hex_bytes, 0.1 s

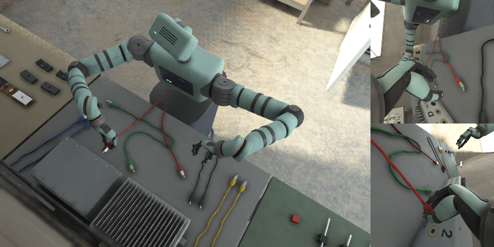R -234 1066 542, -13 95 -27, 89 0 -45, 13, tips 13 24 104, 20 49 105, 5 49 105. L 142 974 456, -35 90 -26, 60 0 -80, 33, tips 13 -16 104, 20 -63 106, 5 -62 105. Base. Camera 1141, 7 85 53, 100 -9 0

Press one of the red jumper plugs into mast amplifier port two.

7ED7F08478057FC80EFFF7FE7DC80C80881881380181580A800800800800800800958800800800800800800800800800800800800
